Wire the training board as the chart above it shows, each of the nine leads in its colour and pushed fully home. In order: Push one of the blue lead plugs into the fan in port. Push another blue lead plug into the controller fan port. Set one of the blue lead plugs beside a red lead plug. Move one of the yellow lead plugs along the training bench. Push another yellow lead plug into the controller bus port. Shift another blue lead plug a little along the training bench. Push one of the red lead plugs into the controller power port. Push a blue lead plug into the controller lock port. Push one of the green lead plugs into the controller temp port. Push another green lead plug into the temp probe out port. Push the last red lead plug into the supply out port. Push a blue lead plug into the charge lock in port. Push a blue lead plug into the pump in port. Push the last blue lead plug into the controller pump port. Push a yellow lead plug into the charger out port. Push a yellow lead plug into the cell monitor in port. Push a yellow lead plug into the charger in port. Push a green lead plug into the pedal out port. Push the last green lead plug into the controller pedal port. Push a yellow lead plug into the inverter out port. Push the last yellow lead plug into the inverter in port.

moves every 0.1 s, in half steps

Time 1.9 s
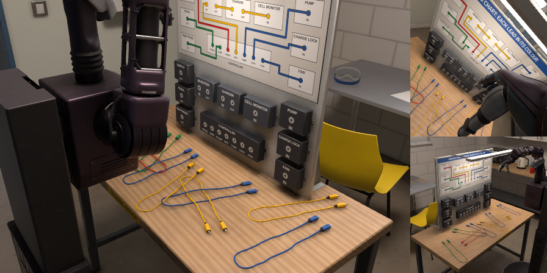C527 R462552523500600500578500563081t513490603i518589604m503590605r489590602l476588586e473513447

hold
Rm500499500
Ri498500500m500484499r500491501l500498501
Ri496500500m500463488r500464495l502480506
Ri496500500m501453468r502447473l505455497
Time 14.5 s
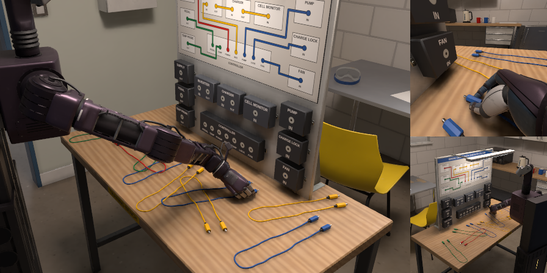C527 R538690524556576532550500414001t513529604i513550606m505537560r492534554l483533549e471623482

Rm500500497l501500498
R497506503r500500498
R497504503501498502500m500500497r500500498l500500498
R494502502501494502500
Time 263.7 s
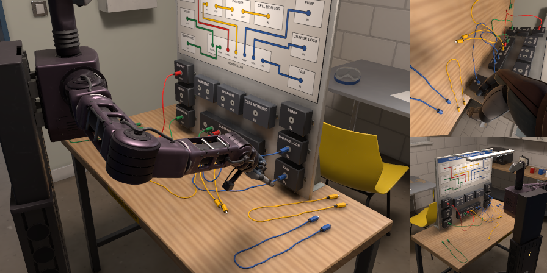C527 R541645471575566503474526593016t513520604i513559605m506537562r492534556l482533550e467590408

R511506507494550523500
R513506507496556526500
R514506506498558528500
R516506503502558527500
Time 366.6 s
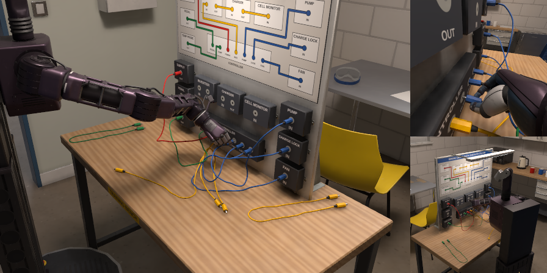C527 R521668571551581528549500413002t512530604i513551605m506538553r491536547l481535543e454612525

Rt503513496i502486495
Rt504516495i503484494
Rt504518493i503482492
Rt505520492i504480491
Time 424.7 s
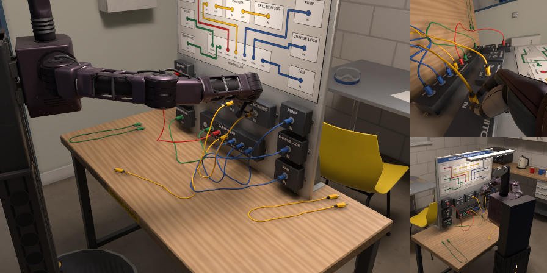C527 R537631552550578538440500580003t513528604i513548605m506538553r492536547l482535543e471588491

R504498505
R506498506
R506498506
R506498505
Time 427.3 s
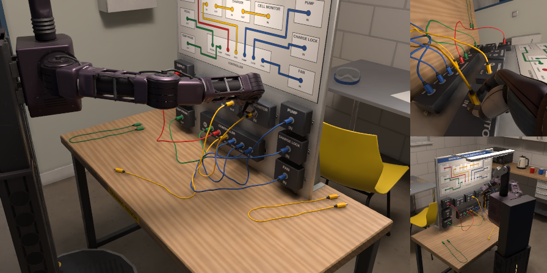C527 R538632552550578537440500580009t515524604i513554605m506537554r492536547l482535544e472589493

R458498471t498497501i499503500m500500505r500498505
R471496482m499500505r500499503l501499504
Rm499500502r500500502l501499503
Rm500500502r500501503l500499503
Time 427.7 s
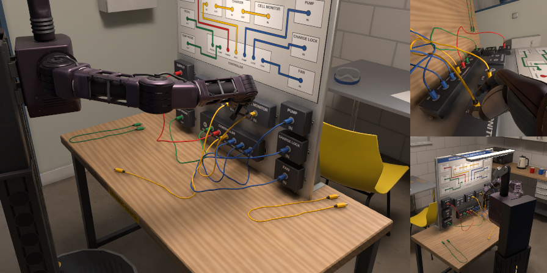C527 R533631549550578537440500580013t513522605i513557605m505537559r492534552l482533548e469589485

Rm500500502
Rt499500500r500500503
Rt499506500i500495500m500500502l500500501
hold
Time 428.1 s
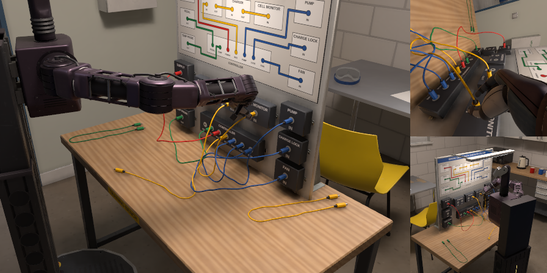C527 R533631549550578538440500580011t513523605i513556606m505537561r492534555l482532550e469589485

Rt500506500i501494500
Rt500506500i501494500
Rt500506500i501494500
Rt500506500i500494500
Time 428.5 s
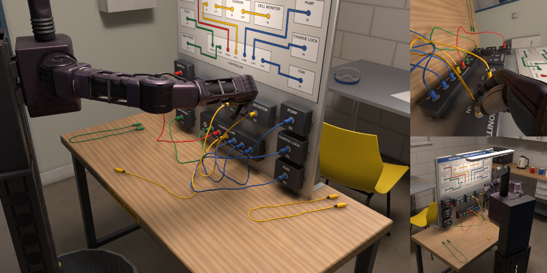C527 R533631549550578537440500580000t513531605i514549606m505537562r492534555l482532550e469589485

Rt500503499i500497499
Rt500507497i501493497l501500499
Rt501509496i502491496m500500497r500500497l501500498
hold
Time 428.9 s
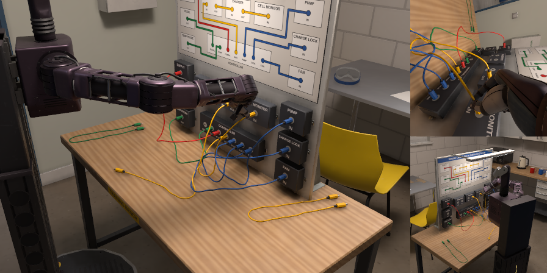C527 R533631549550578537440500580000t513532604i514547605m505537560r492534554l482532549e469589485

Ri501491497l501500498
Rt500509497m500500497r500500498l501500498
Rr500500498
R501496504m500500497r499500498l500500498
R506494505
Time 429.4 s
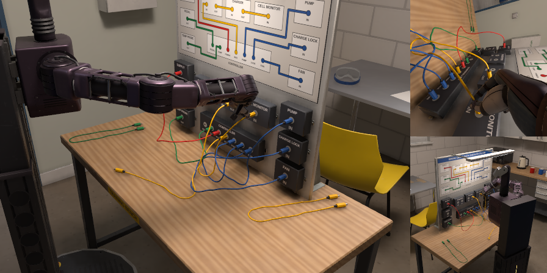C527 R534631549550578537440500580000t513532604i513547605m505537556r492534551l483533546e469589485

R508494506t501510497i502491497m500500498r500500498l500500498
R511496509t501512496i502489496m500500498r500501498l500501499
R512498513t501514495i502487495m500500498l500501499
R515500514t501515494i502486494m500501498r500501498l500501499
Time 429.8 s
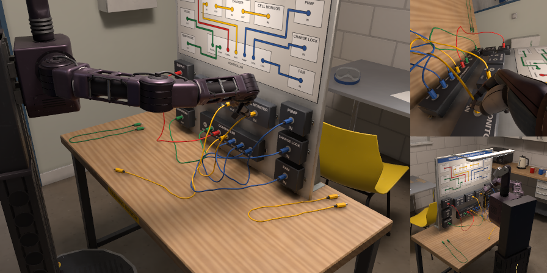C527 R534630549550578538440500580000t514532604i514546605m506537554r492535549l482533544e470589487

R517500516t501517493i502484493
R517502516t501519492i502483492r500501499l500501499
Rt500518493
R509500510
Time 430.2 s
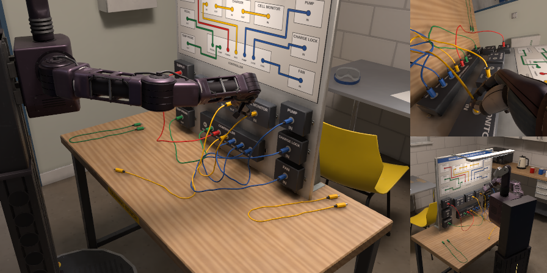C527 R535630550550578537440500580000t515533604i516547605m505538553r492535547l482535543e471589489

hold
hold
R506500506
R501500504t500512495i501486494m500499501r500500501l500500501
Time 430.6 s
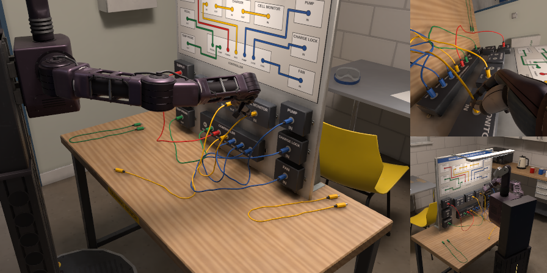C527 R535630550550578537440500580000t515533604i515547605m505538553r492536547l482535543e471589489

R501500502t498500499i499498498m500499505l500500502
R496498499t498489500i498509500m500500506r500500505l501499505
R482494489t498487500i497512500m500500505r500499504l500499503
R466490477t498487500i497512500m500500505
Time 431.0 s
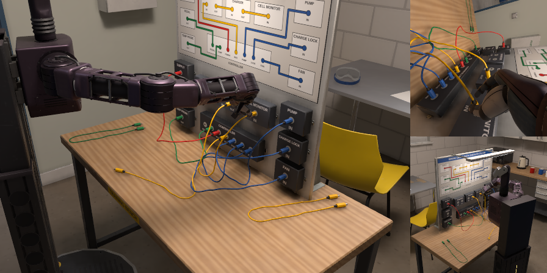C527 R533630549550578537440500580011t513523604i513556605m506537559r492535552l482534547e470588485

R446486460t500494500i499506500m500499503r500500502l500500501
R433482452t500499500i500501500m500499502r500500502
R425482448l500500501
R425484448r500500502l500500501
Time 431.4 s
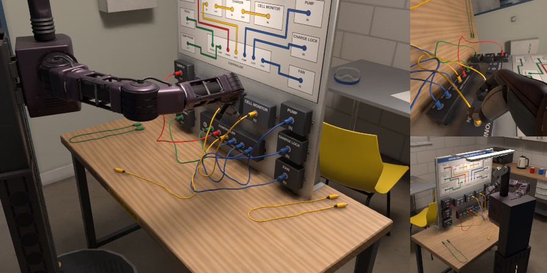C527 R521627539551578537441500580015t513520604i513559605m506536562r492535554l482534548e461587470

R433486454l500500501
R444490463r500499501
R466494479l501499501
R485498492
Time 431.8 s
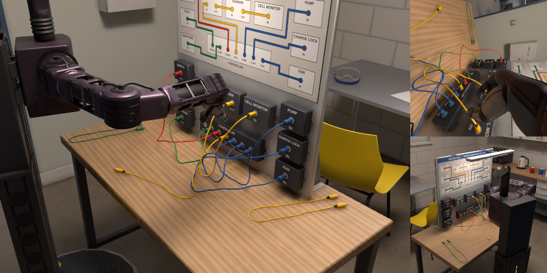C527 R512625532551578537440500580015t513520604i513559605m506536562r492534555l482533549e452587460

hold
hold
hold
B498497500
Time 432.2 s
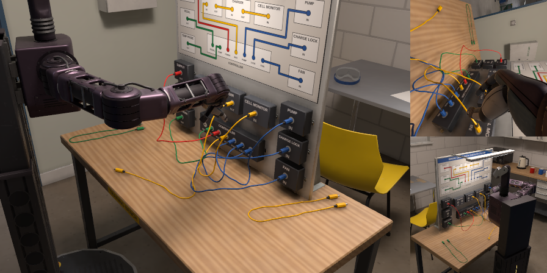C527 R512625532550578537440500580015t513520604i513559605m506536562r492534555l482533550e452587460

B493487500
B485474500
B478462501
B474455501
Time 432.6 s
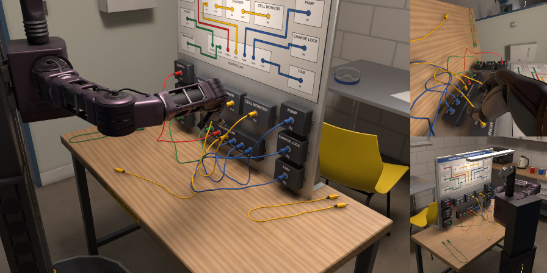C527 R510625518550578537440500580015t513520604i513559605m506536562r492534555l482533550e451587449

B473454500
B475457500
B480465500
B487476500
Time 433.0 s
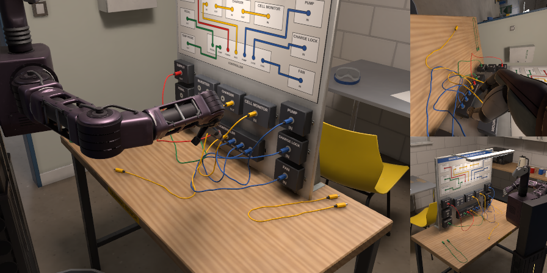C527 R507625498550578538440500580015t513520604i513559605m506536562r492534555l482533550e448587428

Re499494503 B494490500
hold
hold
hold
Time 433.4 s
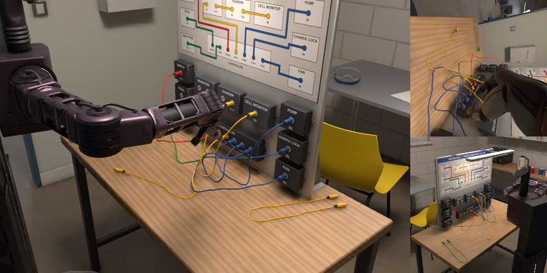C527 R507625498550578537440500580015t513520604i513559605m506536562r492534555l482533550e448586425

hold
hold
R498498501
hold
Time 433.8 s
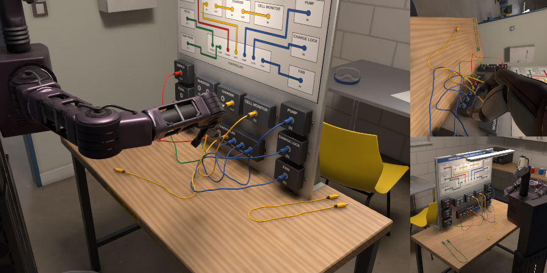C527 R507625497550578538440500580015t513520604i513559605m506536562r492534555l482533550e448586425

hold
hold
hold
R504506499495514504500
R510512497490530509500
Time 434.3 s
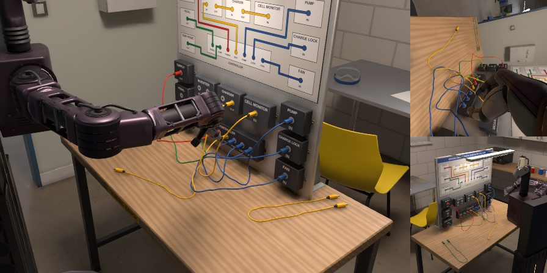C527 R507626497551579535442500582015t513520604i513559605m506536562r492534555l482533550e448586425

R517518495486544515500
R520522492485550519500
R524524490484556524500
R524524490486558523500
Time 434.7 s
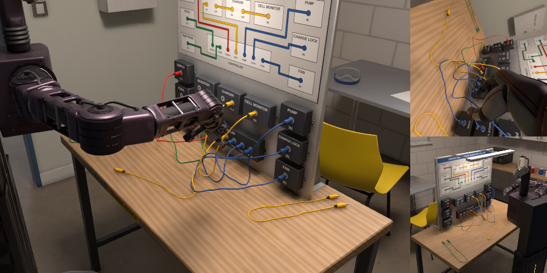C527 R512630494547587511472504596015t513520604i513559605m506536562r492534555l482533550e449585427

R524524490489558524500
R524524490491556526500e520488523
R526524488494558527500e520484525
R527524487496558526500
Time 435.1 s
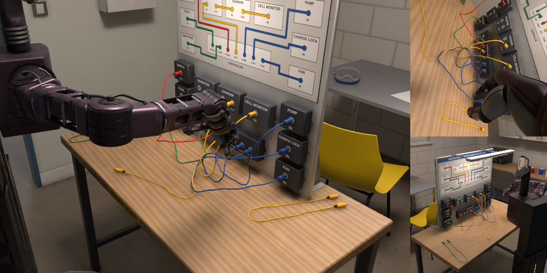C527 R516636491531595489509508599015t513520604i513559605m506536562r492534555l482533550e453583431

R526526488500558525500
R525526486502558527500
R525526486504558526500
R527524485506558525500
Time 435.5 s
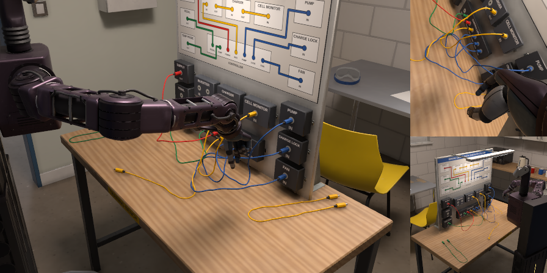C527 R521641488507598482545513588015t513520604i513559605m506536562r492534555l482533550e457582436

R526526483509558522500
R524524484511558522500
R524524482513558521500e515506522
R524524482515556521500
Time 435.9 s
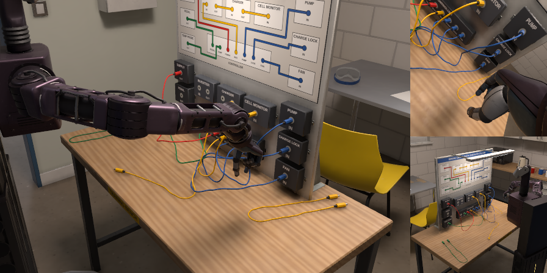C527 R526647485485598491574517565015t513520604i513559605m506536562r492534555l482533550e460584441

R524524482516558518500
R522526483517558516500
R521526481519558515500
R521530481521558512500
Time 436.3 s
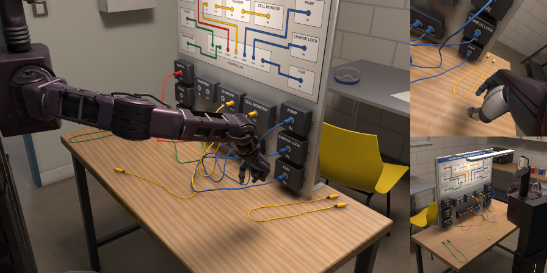C527 R531652482473596512591522535015t513520604i513559605m506536562r492534555l482533550e462587444

R524546488520554504500
R526568496520546496500
R526588509515530487500
R525598519509516481500e511562536
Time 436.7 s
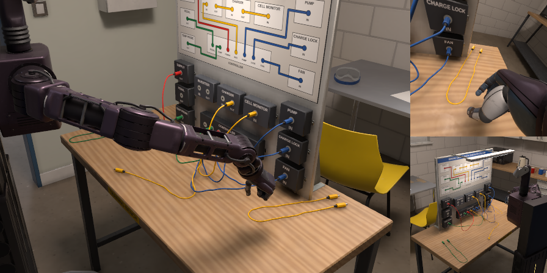C527 R536664481480592532598519508015t513520604i513559605m506536562r492534555l482533550e462595446

R520588523502506480500
R515570521499502484500
R506538513499500490500
hold
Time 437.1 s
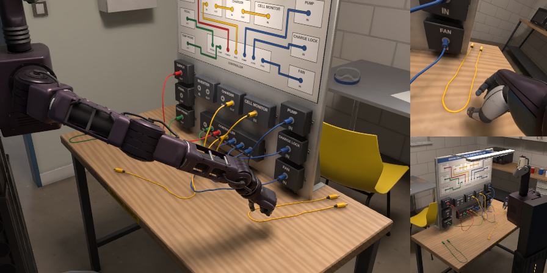C527 R540679485490594534599509505015t513520604i513559605m506536562r492534555l482533550e464605453

hold
R496498501
hold
R497504509501498497500
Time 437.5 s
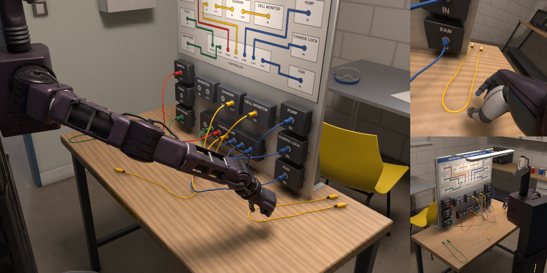C527 R540679485490594534600508505015t513520604i513559605m506536562r492534555l482533550e463605453

R496516520500498494500
R494530533501500489500
R494542540500500487500
R494544535501500489500
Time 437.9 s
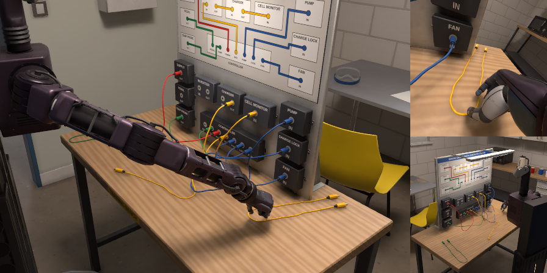C527 R540685491496594534600502506015t513520604i513559605m506536562r492534555l482533550e463609456

R494540523
R491526499
R482512468499500498500
R471506446
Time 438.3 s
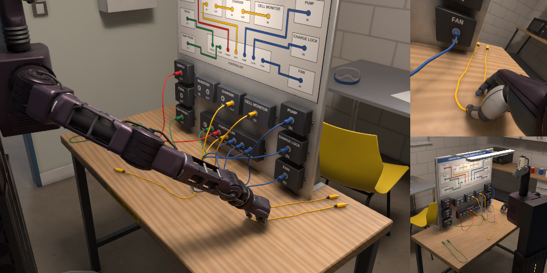C527 R538690490498594535600500506012t517523604i513559605m506536562r492534555l482533550e462613457

R467504433
R465504429t494496501
R465502427t492495501
R465502427t491494501
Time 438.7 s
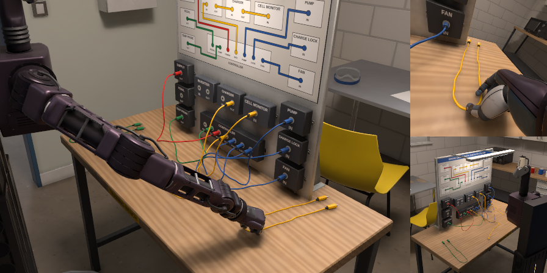C527 R533690478499594535600499506011t518524603i513559605m506536562r492534555l482533550e458611445

R465502429t490493501
R465504429t490493501
R467504427t490492501
R469504426t489492501
